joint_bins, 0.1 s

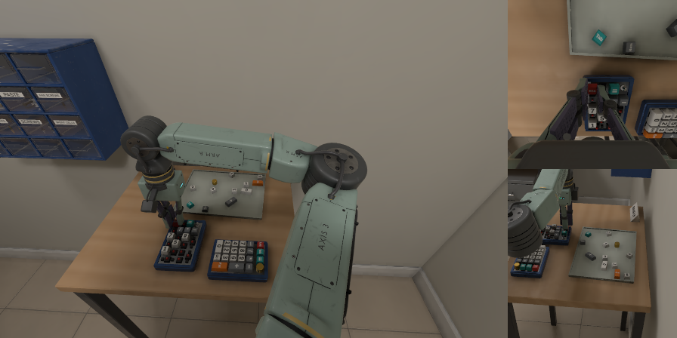R joints 36 99 -80 114 -77 96 -91, 631 165 48, 0 0 -100, -15 -99 0, 15. Torso joints 569. Base. Camera 242 -8 510, 78 -7 -62, -10 -100 0

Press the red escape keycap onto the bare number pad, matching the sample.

128 128 128 128 128 128 128 23 128 128 128 128
